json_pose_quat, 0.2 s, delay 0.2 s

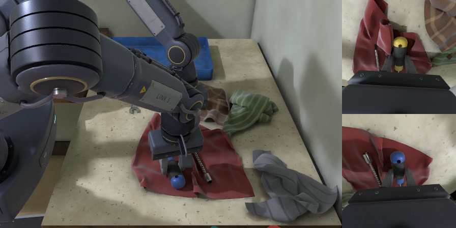R 470 -120 23, -3 20 -98, -99 -16 0, 32. L 518 5 25, 2 -14 -99, 99 15 0, 33. Base. Camera 398 -712 611, 9 80 -59, 99 -11 0
{"right": {"position": [0.470, -0.120, 0.023], "rotation": [0.065, -0.758, 0.644, 0.078], "gripper": 0.032}, "left": {"position": [0.518, 0.005, 0.025], "rotation": [0.056, 0.651, 0.755, -0.046], "gripper": 0.033}, "base": [0.000, 0.000, 0.000]}

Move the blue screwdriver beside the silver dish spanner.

{"right": {"position": [0.471, -0.119, 0.023], "gripper": 0.026}, "left": {"position": [0.518, 0.006, 0.022], "gripper": 0.027}}
